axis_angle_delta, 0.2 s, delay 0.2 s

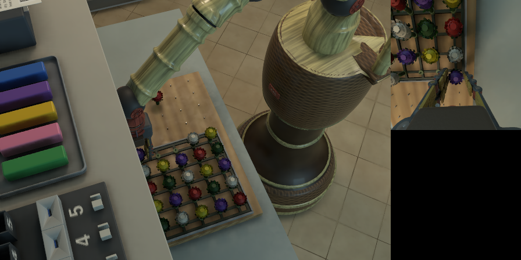R 747 34 87, 0 0 -100, 98 -18 0, 42. Camera 941 637 1272, -28 -43 -86, -86 51 2

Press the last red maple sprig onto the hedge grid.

position: 0.0 -0.1 2.2; rotation: 0.57 0.78 -0.27 0.1
